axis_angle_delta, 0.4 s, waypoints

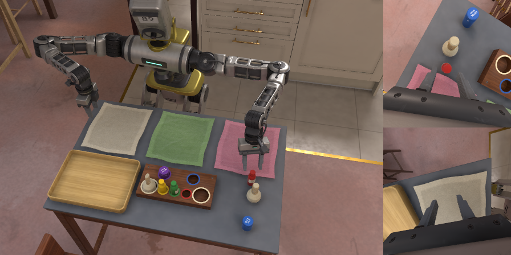R 331 -219 116, 0 0 -100, -99 -11 0, 46. L 396 512 104, 32 13 -94, 38 -92 0, 48. Base. Camera 1197 575 1300, -59 -23 -77, -32 95 -3

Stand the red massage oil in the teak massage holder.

right position: 0.0 0.0 0.0
left position: 1.4 0.6 -5.1; rotation: 0.96 -0.27 0.07 0.1
base: 0.0 0.0 0.0
